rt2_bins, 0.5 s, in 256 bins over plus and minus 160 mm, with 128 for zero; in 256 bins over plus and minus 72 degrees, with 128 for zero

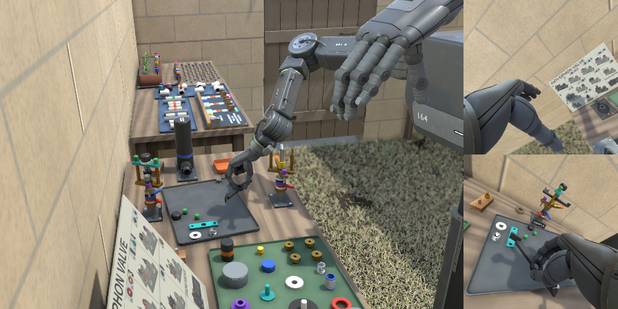R 495 -321 948, 6 10 -99, 86 -51 -1, 17, tips 13 25 104, 20 56 105, 6 55 105, -8 35 47, -18 35 43. L 542 339 1390, 0 0 -100, -100 0 0, 81, tips 13 10 103, 18 -89 104, 3 -90 105, -11 -90 102, -24 -88 86. Base. Camera 814 705 1522, -25 -88 -40, -96 29 -3

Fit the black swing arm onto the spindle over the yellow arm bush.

0 104 122 151 129 128 188 247 128 128 128 128 128 128 128 128 128 128 128 128 128 128 128 128 128 128 128 128 128 0 128 128 128 128 128 128 128 128 128 128 128 128 128 128 128 128 128 128
